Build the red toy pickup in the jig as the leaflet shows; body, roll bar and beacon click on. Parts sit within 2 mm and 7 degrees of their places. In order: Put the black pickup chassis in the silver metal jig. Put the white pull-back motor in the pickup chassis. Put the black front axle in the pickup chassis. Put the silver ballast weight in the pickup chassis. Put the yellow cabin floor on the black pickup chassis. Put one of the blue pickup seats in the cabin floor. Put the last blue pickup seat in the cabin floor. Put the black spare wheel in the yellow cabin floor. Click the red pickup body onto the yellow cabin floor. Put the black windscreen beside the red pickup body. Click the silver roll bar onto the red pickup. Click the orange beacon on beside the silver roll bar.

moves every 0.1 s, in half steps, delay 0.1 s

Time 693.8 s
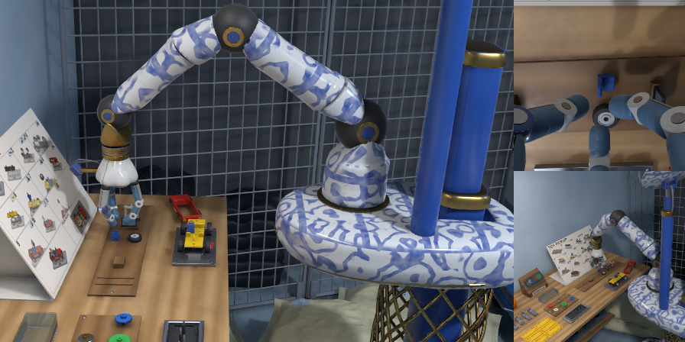C522 R431675609500600501549499587020t500482646i515509646m484509646e494561595

hold
hold
R501506502497500500500
R501512502
R501518502
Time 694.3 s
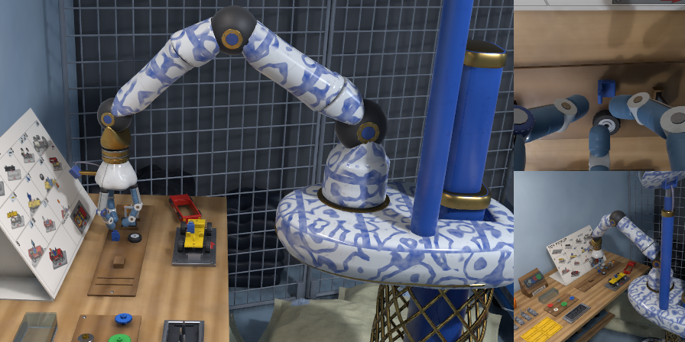C522 R431677608499600500549500587020t500482646i515509646m484509646e494562596

R500520500
R500520500
R500518500
R500512500
R500508500t500502500i499499500m502499500
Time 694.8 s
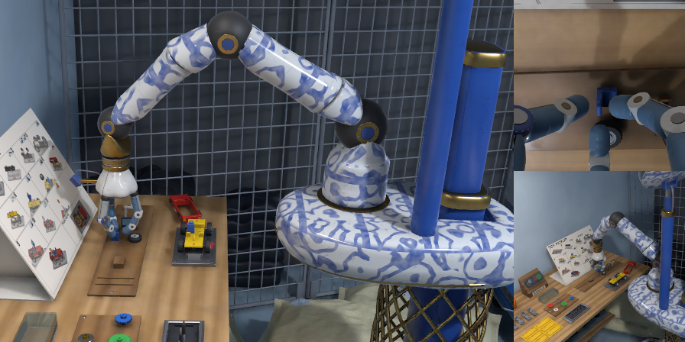C522 R431682609500600500549501587020t500482646i515509646m484509646e492565596

Rt500504500i497498500m504498500
Rt500504500
Rt500504500i496498500m504498500
Rt500504500i496498500m504498500
Rt500504500i496498500m504498500
